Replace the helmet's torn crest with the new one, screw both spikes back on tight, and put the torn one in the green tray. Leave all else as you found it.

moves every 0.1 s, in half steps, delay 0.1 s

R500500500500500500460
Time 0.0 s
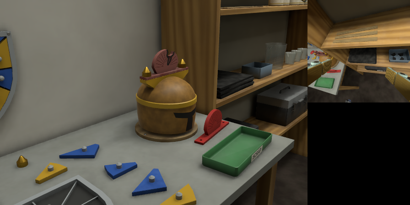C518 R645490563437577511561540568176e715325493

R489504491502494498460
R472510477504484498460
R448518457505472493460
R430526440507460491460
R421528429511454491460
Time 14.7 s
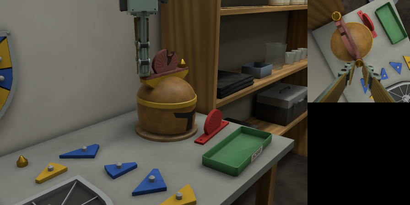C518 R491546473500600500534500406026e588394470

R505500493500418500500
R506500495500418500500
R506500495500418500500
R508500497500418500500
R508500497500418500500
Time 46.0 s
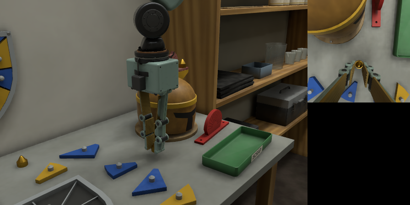C518 R499595438501600500571500430025e574422447

R500516500498500502500
hold
hold
R500502500500500500514
hold
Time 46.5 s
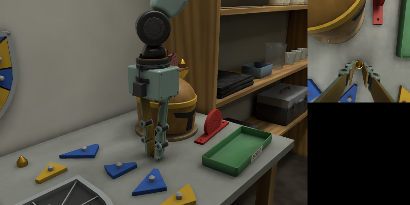C518 R499598438500600499571500429025e574423447

hold
hold
R500496500
R500476500
R500448500500502500500
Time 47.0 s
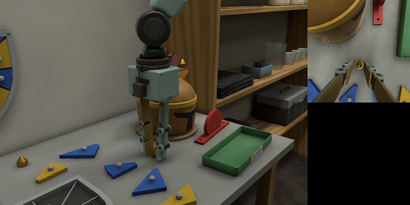C518 R499598438499600500571500430039e574421447

R500412500500506500500
R500390502500506498500
R498372500502506498500
R500364500502508498500
R500362498500508498500
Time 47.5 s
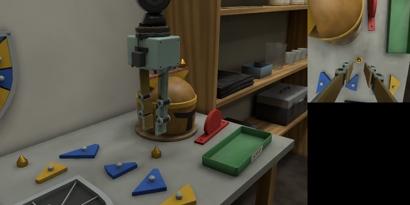C518 R499572438499600500567501426039e584401448

R500360502500508496500
R503362508500510496500
R508364517500514496500
R518374543500522498500
R529392570500530498500
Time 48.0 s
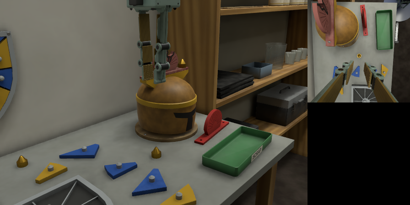C518 R500539440499600500561501421039e596385451

R541424599500538496500
R549454616500542496500
R554480628500544496500
R556492629500546496500
R554500630502546498500
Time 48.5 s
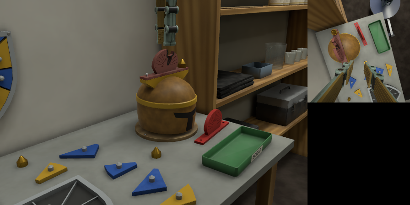C518 R512521468499600499527499404039e610368469

R556504631502544496500
R558504629502544498500
R554516624504542498500
R538554589504530498500
R521592550504518496500
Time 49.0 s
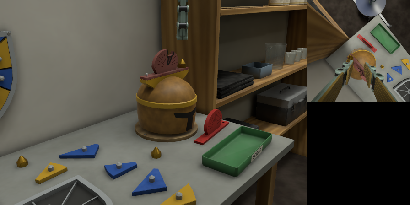C518 R526523501498600499488498401039e616365486

R506602520
R501584506
R502560500
R500544500502500502500
R500524500
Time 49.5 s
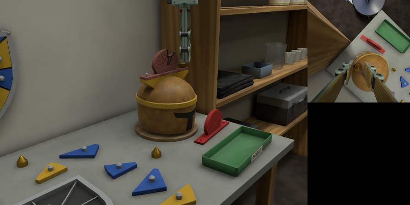C518 R527543505501600499483500401039e607374489

R500506500
hold
hold
R500500500500498500470
R502500500500488500500
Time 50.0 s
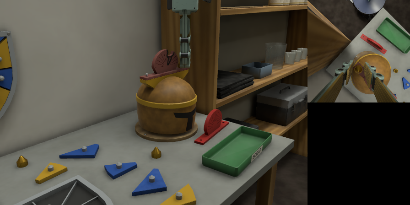C518 R527546505500600500483500401039e606375489

R500500502500462500500
R501500506500436500500
R499500508500424500500
R497500506500420500500
R497500506502418500500
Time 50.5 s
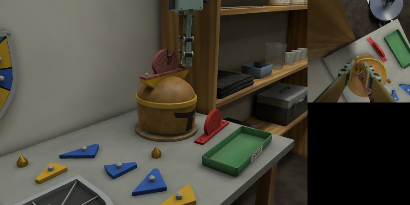C518 R528546506500600499523499403027e606375490

R497500506502420500500
R496500504502420502500
R494500505502420502500
R494500503502420500500
R494500503502420500500
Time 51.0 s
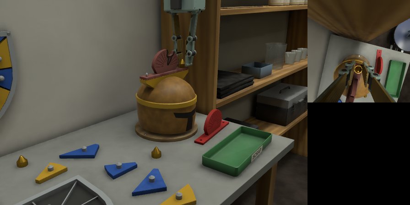C518 R526546508500600500587500450025e605376491

R494500501500420502500
R494500501500420502500
R494500499500420502500
R494500499500428502500
R496500498500454502500
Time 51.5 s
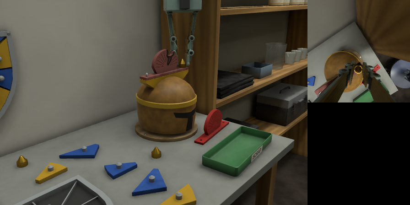C518 R524546508500600500599500514025e604377491

hold
R500500500500498500500
hold
hold
R500500500500504500510
R502500500500512500508
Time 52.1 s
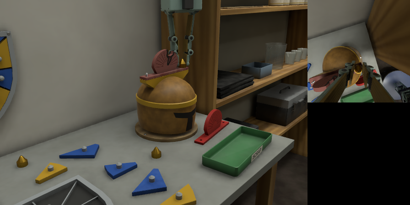C518 R524546508500600500594500534025e604377491

R504500500500540500500
R506500501500566500500
R506500501500580500500
R508500499500582500500
R508500497500582500500
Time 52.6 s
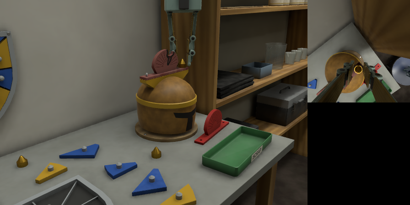C518 R525546508500600500599500485033e605376491

R508500497500582500500
R506500495500582500500
R506500495500582500500
R505498493500582500500
R505500493500582500500
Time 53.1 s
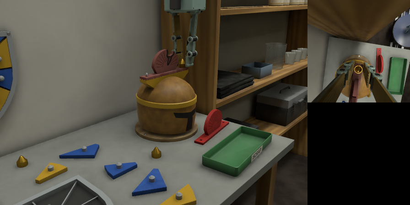C518 R527546507500600500567500426033e606375490

R503500492500582500500
R501500492498582500500
R499500492498582500500
R499500494500582500500
R499500494500570500500
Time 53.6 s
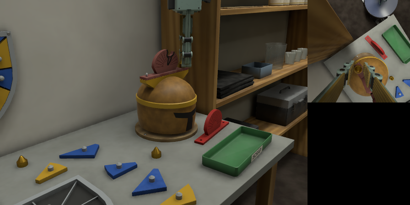C518 R528546505500600500490500401033e606375489

R500498496500538500500
R500498498500512500500
hold
hold
R500500500500494500476
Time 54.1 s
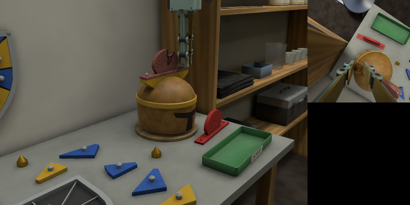C518 R528546504500600500465500406033e606374488

R500500502500486500500
R500500504500460500500
R501500506500434500500
R499500508500420500500
R499500508500418500500
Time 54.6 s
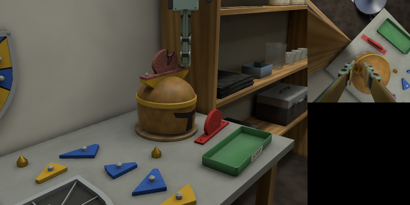C518 R528546505500600500500500400026e606375489

R497500508500418500500
R497500506502418500500
R495500507502418500500
R494500505502418502500
R494500505500418502500
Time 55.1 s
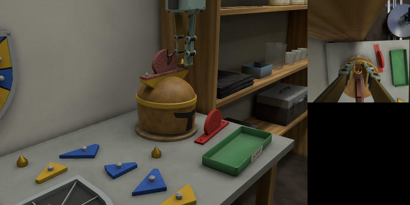C518 R527546507500600500569500428025e606376490

R494500505500418502500
R492500503500418502500
R492500501500416502500
R492500501500418502500
R492500499500418502500
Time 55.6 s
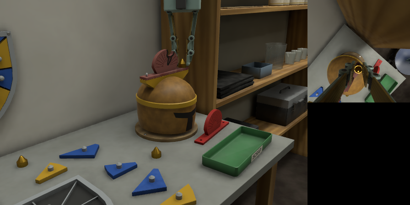C518 R525546508500600500599500488025e605376491

R494500499500430502500
R496500498500462502500
hold
hold
R500500500500504502510
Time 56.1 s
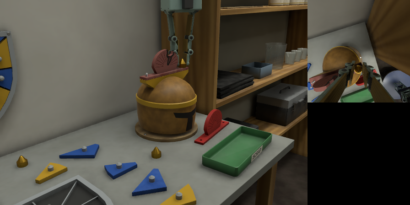C518 R524546508500600500594500534025e604377491

R502500500500512502508
R504500500500540502500
R506500501500566500500
R508500501500580500500
R508502499500582500500
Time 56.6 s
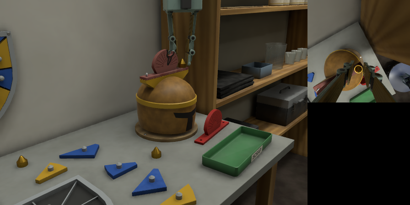C518 R525546508500600500600500501033e605376491

R508500497500582500500
R506500497500582500500
R506500497500582500500
R506500495498582500500
R505500493498582500500
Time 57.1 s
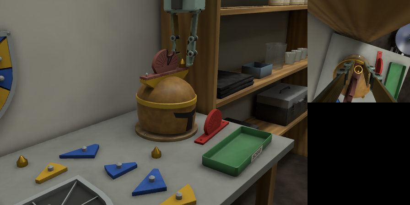C518 R527546507499600500573501431033e606375490

R505500493500582500500
R503500492500582500500
R501500492500582500500
R499498492500582498500
R499498492500582498500
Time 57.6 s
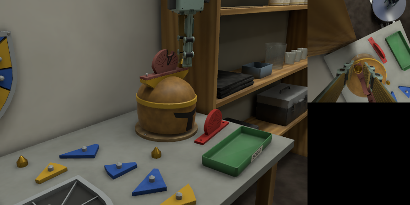C518 R528546506499600500505500400033e606375489

R499500494500570500500
R500500496498540500500
R500500498
R500502500500500500500
hold
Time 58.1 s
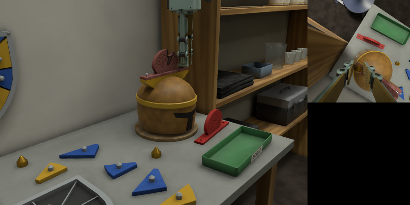C518 R527546505500600500465500406033e606375489

hold
R498500502500496500481
R500498502500486500500
R500500504500460500500
R501500506500434500500
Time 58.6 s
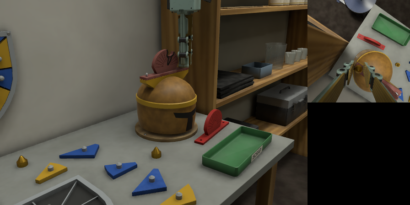C518 R527546505500600500473500404028e606375489

R501500508500420500500
R499500508500418500500
R499500508500418500500
R497500506502418500500
R497500506502418500500
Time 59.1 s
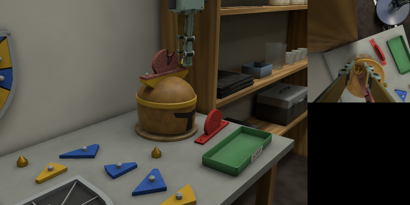C518 R527546507500600500544500410026e606375490

R494500505500418500500
R494500505500418502500
R492500503500418502500
R492500503502418502500
R492500501502416502500
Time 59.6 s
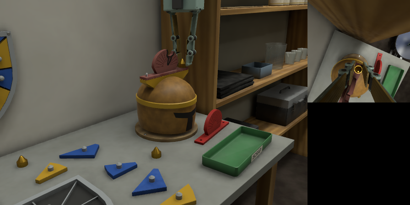C518 R526546508500600499594500465026e605376491

R492500501502416502500
R492500499500418502500
R494500499500432500500
R496500498500462500500
hold
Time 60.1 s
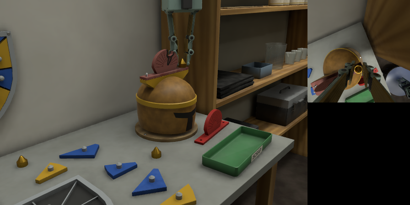C518 R524546508500600500596500529026e604377490

hold
R500500500500504500510
R502500500500512500507
R504500500498540500500
R506500501500566500500
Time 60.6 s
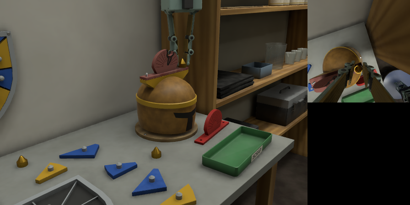C518 R524546508500600500595500531033e604377490

R508500501500580500500
R508500499500582500500
R508500499500582500500
R506500497500582500500
R506500495500582500500
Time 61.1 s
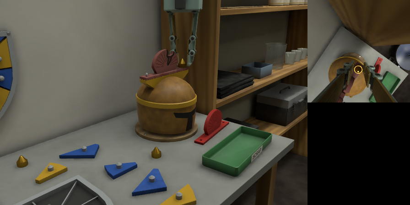C518 R526546508500600500590500456033e606376491

R505500493500584500500
R505500493500582500500
R505500493500582500500
R503500494500582500500
R501500492500582500500
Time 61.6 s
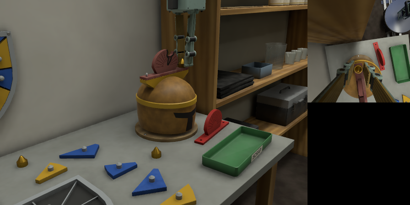C518 R527546506500600500535501406033e606375489

R499498492498582500500
R499500492498582500500
R499500494500570500500
R500500496500538500500
hold
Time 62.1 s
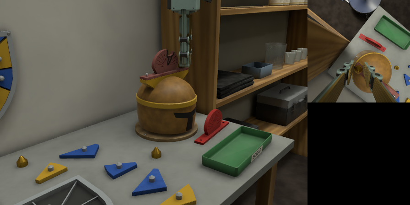C518 R527546505500600500467500406033e606374488

R500500500
hold
hold
R500500500500496500481
R500500502500488500500
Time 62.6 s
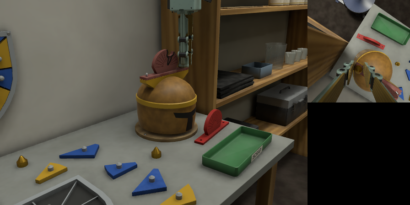C518 R527546504499600500466500406033e606374489

R500500504500460500500
R501500506500434500500
R499500508500420500500
R499500508500418500500
R497500508500418500500
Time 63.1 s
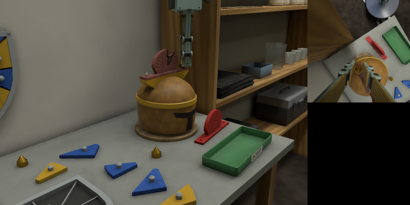C518 R528546506500600500522500403027e606375490

R497500506502418500500
R495500507502418500500
R494500505500418500500
R494500505500416502500
R492500503500418502500
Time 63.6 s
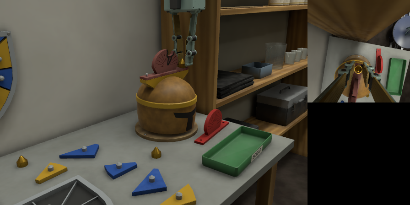C518 R526546508500600500584500445027e606376491

R492500503500418500500
R492500501502418502500
R492500499500418502500
R492500499500418502500
R494500499500430500500
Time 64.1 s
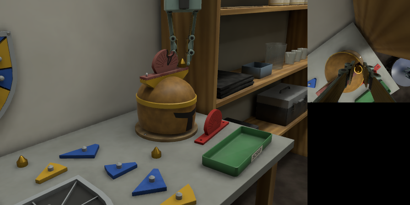C518 R524546508500600500598500518027e605377491

R496500498500462502500
hold
hold
R500500500500504500510
R502500500500512500506
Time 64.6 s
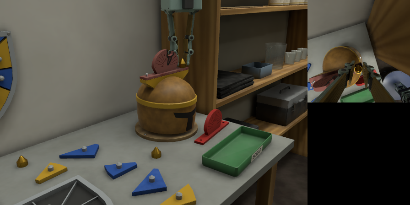C518 R524546508500600501594500534027e604377490

R504500500498540502500
R506500501498568500500
R508500501500580500500
R508500499500582500500
R508500497500582500500
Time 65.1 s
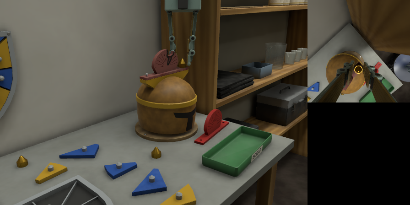C518 R525546508500600500599500485033e605376491

R506500497500582500500
R506500495500582500500
R507498493500584500500
R505500493500582500500
R503500494498582498500
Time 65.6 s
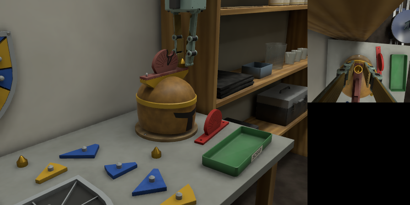C518 R527546507499600500555501416033e606375490

R503500494498582498500
R501500494500582500500
R501500492500582500500
R499500492500582500500
R499500494500568500500
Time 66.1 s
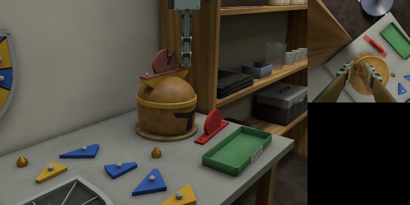C518 R528546505500600500490500401033e606375489

R499500494500538500500
hold
hold
R500500500500496500481
R500500502500488500500
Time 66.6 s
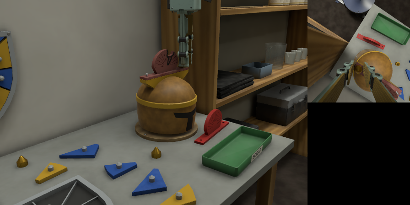C518 R527546504500600500466500406033e606374488

R500500504500460500500
R501500506500432500500
R499500508500420500500
R499500508500418500500
R497500506500418500500
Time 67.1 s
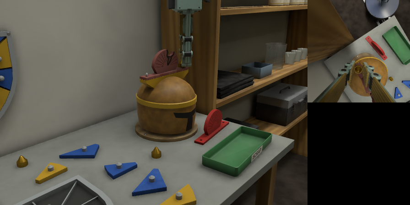C518 R528546506500600500522500403027e606375490

R495500507500418500500
R495500507500418500500
R494500505500418500500
R492500505500416502500
R492500503500416502500
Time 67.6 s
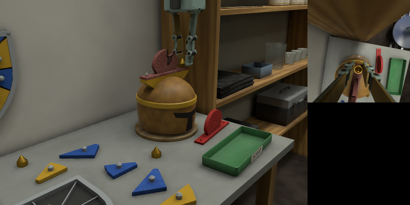C518 R527546508500600500579500439027e606375490

R492500501500418500500
R492500501500418500500
R492500499500418502500
R492500497500418502500
R494500497500430502500
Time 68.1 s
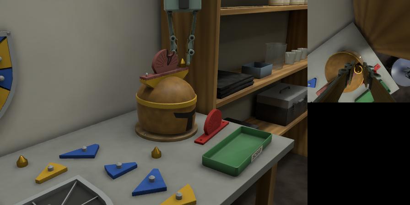C518 R524546508500600500598500518027e604377491

R496500498500462502500
hold
R500500498
hold
R500500498498502500510
R500500498498506500506
